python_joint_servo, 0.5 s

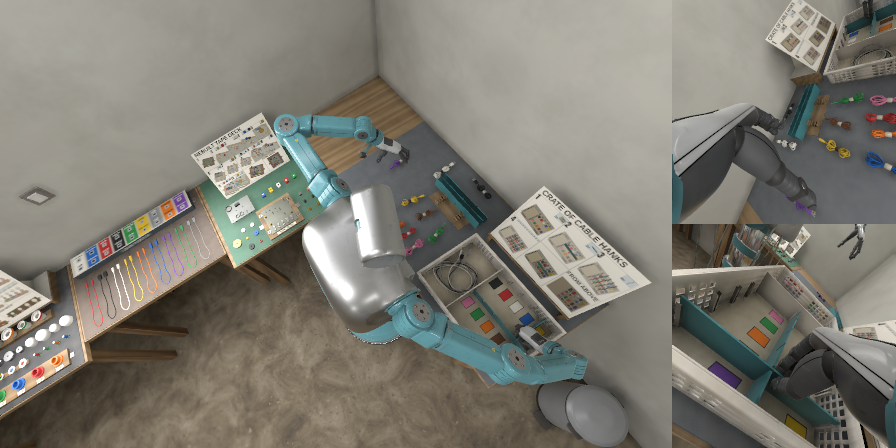R joints 64 55 -97 36 143 -80 -128, 401 -477 56, -2 5 -100, -3 100 5, 4, tips 14 37 124, 19 55 126, 4 56 125. L joints 44 107 -45 133 99 -41 -4, 348 345 308, 0 0 -100, -83 56 0, 96, tips 15 12 123, 21 -106 124, 4 -106 125. Torso joints 374. Base. Camera -44 -293 1450, 4 41 -91, 86 -47 -17
right.servo_j([1.117, 0.963, -1.693, 0.632, 2.494, -1.395, -2.234])
right.gripper.move(0.004)
right.move_thumb(0.014, 0.037, 0.124)
right.move_index(0.019, 0.055, 0.126)
right.move_middle(0.004, 0.056, 0.125)
left.servo_j([0.767, 1.860, -0.782, 2.329, 1.722, -0.719, -0.063])
left.gripper.move(0.096)
left.move_thumb(0.015, 0.012, 0.123)
left.move_index(0.021, -0.106, 0.124)
left.move_middle(0.004, -0.106, 0.125)
torso.move(0.374)
base.move(0.000, 0.000, 0.000)

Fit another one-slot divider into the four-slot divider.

right.servo_j([1.204, 1.084, -1.684, 0.842, 2.432, -1.379, -2.118])
right.gripper.move(0.013)
right.move_thumb(0.015, 0.033, 0.124)
right.move_index(0.020, 0.061, 0.126)
right.move_middle(0.004, 0.060, 0.125)
